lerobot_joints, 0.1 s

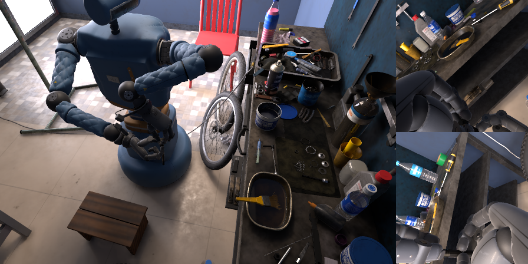R joints 83 -5 -91 71 -84 9 -93, 504 311 84, -43 90 4, 81 40 -44, 0, tips 17 36 107, 24 52 109, 6 45 63, -14 43 56. L joints 138 43 -120 115 91 -106 145, 507 304 135, 0 -1 -100, -13 -99 1, 7, tips 17 -36 123, 24 -58 124, 6 -61 125, -13 -41 60. Torso joints 214. Camera 1057 563 876, -63 -13 -76, -20 98 0
{"right_j1.pos": 83.0, "right_j2.pos": -5.2, "right_j3.pos": -91.2, "right_j4.pos": 71.4, "right_j5.pos": -84.3, "right_j6.pos": 8.7, "right_j7.pos": -92.6, "right_grip.pos": 0, "right_thumb_x.pos": 17.0, "right_thumb_y.pos": 36.4, "right_thumb_z.pos": 107.3, "right_index_x.pos": 24.4, "right_index_y.pos": 52.3, "right_index_z.pos": 108.6, "right_middle_x.pos": 5.6, "right_middle_y.pos": 45.0, "right_middle_z.pos": 63.4, "right_ring_x.pos": -13.6, "right_ring_y.pos": 43.0, "right_ring_z.pos": 56.4, "left_j1.pos": 138.5, "left_j2.pos": 43.0, "left_j3.pos": -120.0, "left_j4.pos": 115.5, "left_j5.pos": 91.2, "left_j6.pos": -106.3, "left_j7.pos": 145.0, "left_grip.pos": 7, "left_thumb_x.pos": 17.5, "left_thumb_y.pos": -35.9, "left_thumb_z.pos": 123.0, "left_index_x.pos": 24.5, "left_index_y.pos": -57.6, "left_index_z.pos": 124.2, "left_middle_x.pos": 5.6, "left_middle_y.pos": -61.2, "left_middle_z.pos": 124.5, "left_ring_x.pos": -13.3, "left_ring_y.pos": -41.3, "left_ring_z.pos": 59.8, "t1.pos": 214.0}

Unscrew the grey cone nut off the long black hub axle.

{"right_j1.pos": 83.0, "right_j2.pos": -5.3, "right_j3.pos": -91.1, "right_j4.pos": 71.1, "right_j5.pos": -84.2, "right_j6.pos": 8.8, "right_j7.pos": -92.7, "right_grip.pos": 0, "right_thumb_x.pos": 23.7, "right_thumb_y.pos": 51.4, "right_thumb_z.pos": 101.4, "right_index_x.pos": 23.4, "right_index_y.pos": 33.3, "right_index_z.pos": 89.6, "right_middle_x.pos": 5.6, "right_middle_y.pos": 45.0, "right_middle_z.pos": 63.4, "right_ring_x.pos": -13.5, "right_ring_y.pos": 43.1, "right_ring_z.pos": 56.4, "left_j1.pos": 139.8, "left_j2.pos": 35.9, "left_j3.pos": -126.2, "left_j4.pos": 104.5, "left_j5.pos": 105.5, "left_j6.pos": -107.5, "left_j7.pos": 162.3, "left_grip.pos": 0, "left_thumb_x.pos": 17.5, "left_thumb_y.pos": -38.9, "left_thumb_z.pos": 123.0, "left_index_x.pos": 24.5, "left_index_y.pos": -55.6, "left_index_z.pos": 124.2, "left_middle_x.pos": 5.6, "left_middle_y.pos": -57.2, "left_middle_z.pos": 123.5, "left_ring_x.pos": -13.3, "left_ring_y.pos": -41.7, "left_ring_z.pos": 58.3, "t1.pos": 214.6}
